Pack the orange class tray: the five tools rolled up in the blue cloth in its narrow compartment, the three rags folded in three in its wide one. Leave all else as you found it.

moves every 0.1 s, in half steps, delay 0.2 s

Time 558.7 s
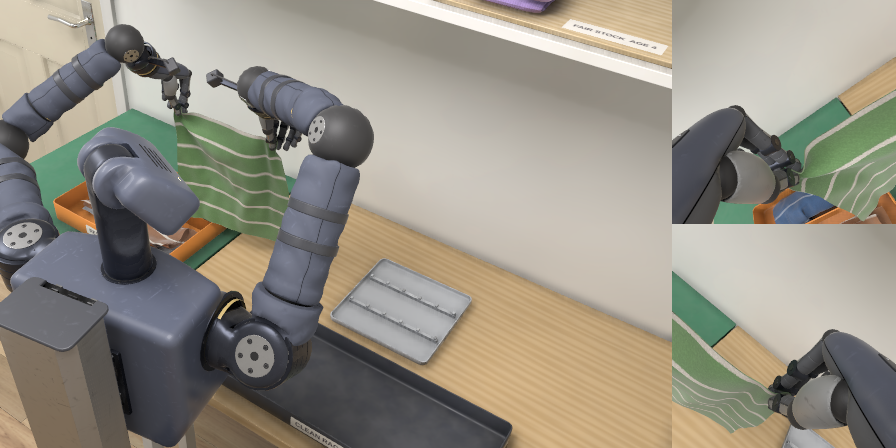C538 R476707579496600507539495592000t516541625i522550626m507548627r488547621l472550609e510643482 L421707608503600505449505414000t516458625i523448626m507453626r487453622l472451609e348703561

L499500498 B500500566
B500500559
B500500549
R504500499 L504498499 B500500538
R504500499 B500500524
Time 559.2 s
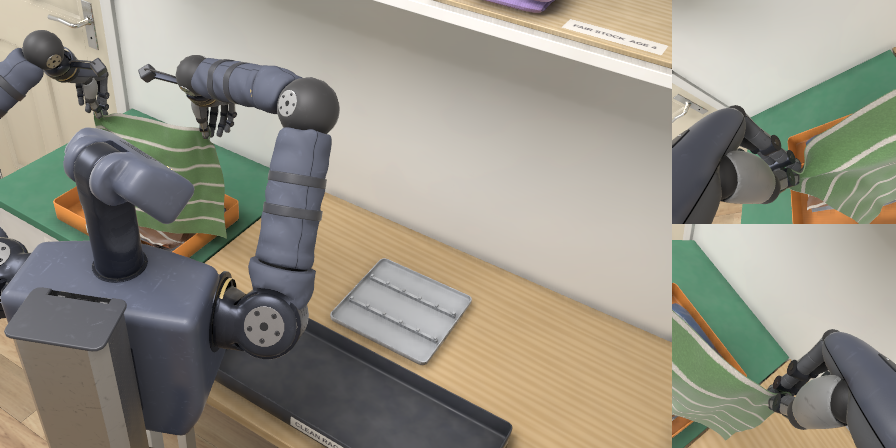C538 R441707587494600506515495599000t516542625i522550626m507549627r488547621l472550609e498643502 L381707601502600505472505404000t516458625i523448626m507453625r487453622l472451609e321703536

R504500499 L504500502 B500500511
R507498500 L506500501
hold
hold
hold
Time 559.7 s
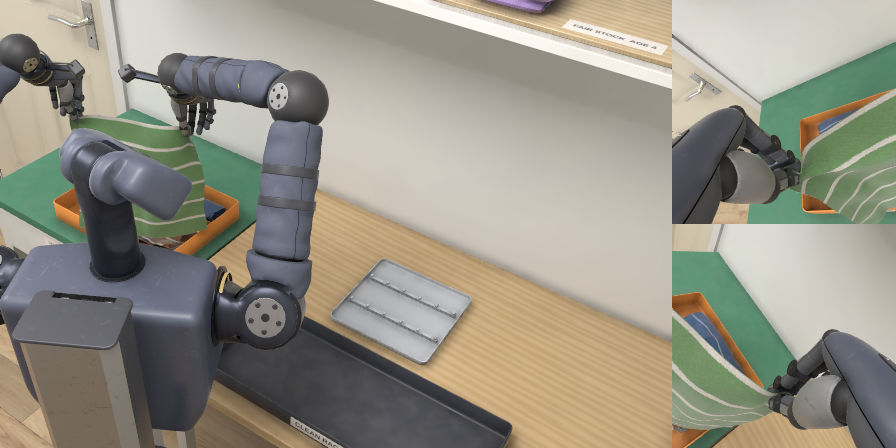C538 R433706588494600505508495600000t516542625i522550626m507549627r488547621l472550609e494643508 L372707598501600505478505403000t516458625i523448626m507453625r487453622l472451609e315703527

R497500499
hold
hold
hold
hold
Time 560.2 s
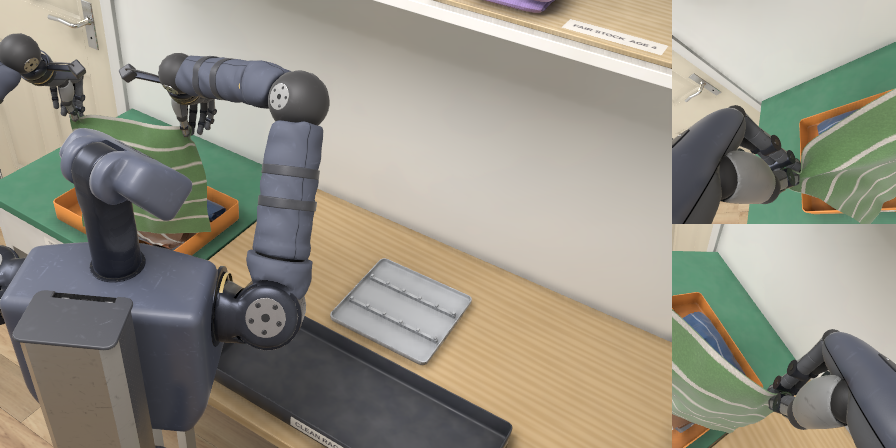C538 R433707588494600505509495600000t516542625i522550626m507549627r488547621l472550609e494643508 L372707598501600505478505403000t516458625i523448626m507453625r487453622l472451609e315703528

hold
hold
hold
hold
hold
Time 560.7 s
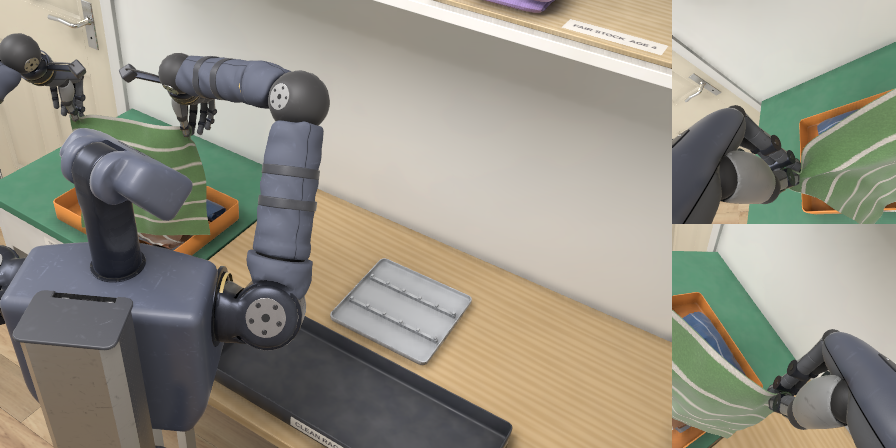C538 R433707588494600505509495600000t516542625i522550626m507549627r488547621l472550609e494643508 L372707598501600505478505403000t516458625i523448626m507453625r487453622l472451609e315703528

hold
hold
hold
hold
hold
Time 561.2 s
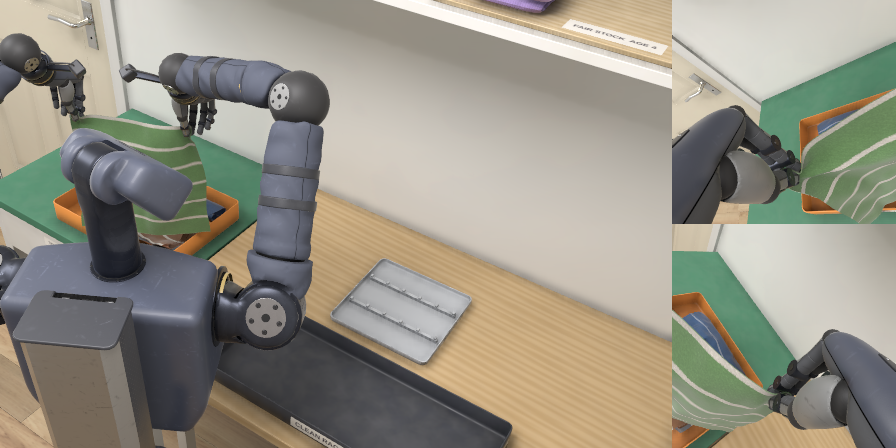C538 R433707588494600505509495600000t516542625i522550626m507549627r488547621l472550609e494643508 L372707598501600505478505403000t516458625i523448626m507453625r487453622l472451609e315703528

hold
hold
hold
hold
hold
